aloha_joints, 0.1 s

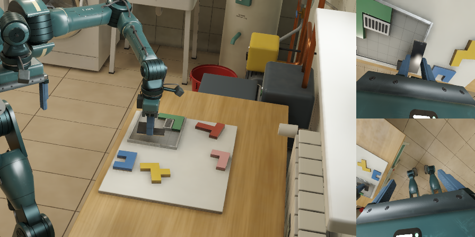R joints 115 12 -89 87 -66 97 -103, 416 13 338, 0 0 -100, 0 -100 0, 110. L joints 105 102 -121 113 80 -76 63, 296 489 70, 1 1 -100, 76 -65 0, 28. Torso joints 359. Base. Camera 1586 -460 1083, -66 54 -52, 60 80 8
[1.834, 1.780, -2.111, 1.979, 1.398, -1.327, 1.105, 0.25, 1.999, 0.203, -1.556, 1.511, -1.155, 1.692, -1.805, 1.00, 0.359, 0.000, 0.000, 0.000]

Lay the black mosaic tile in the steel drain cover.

[1.799, 1.824, -2.114, 2.037, 1.366, -1.311, 1.012, 0.17, 1.998, 0.203, -1.557, 1.511, -1.156, 1.691, -1.806, 1.00, 0.358, 0.000, 0.000, 0.000]
